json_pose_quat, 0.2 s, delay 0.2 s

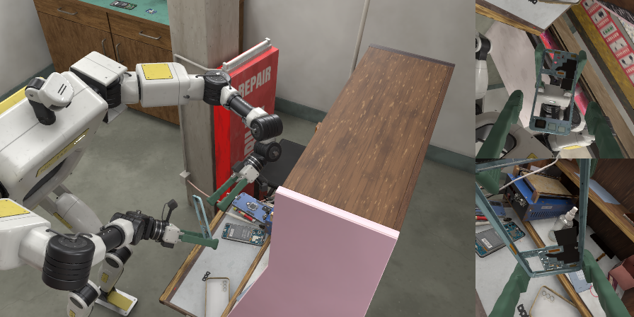R 597 101 908, 74 51 -45, 67 -44 60, 75. L 579 191 995, -30 -88 -36, 66 -46 59, 94. Camera 1080 -632 2121, -33 64 -69, 88 47 1
{"right": {"position": [0.597, 0.101, 0.908], "rotation": [0.033, 0.668, 0.527, 0.524], "gripper": 0.075}, "left": {"position": [0.579, 0.191, 0.995], "rotation": [0.465, 0.794, 0.227, -0.320], "gripper": 0.094}}

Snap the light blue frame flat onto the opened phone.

{"right": {"gripper": 0.062}, "left": {"position": [0.572, 0.166, 0.984], "rotation": [0.477, 0.785, 0.233, -0.319]}}
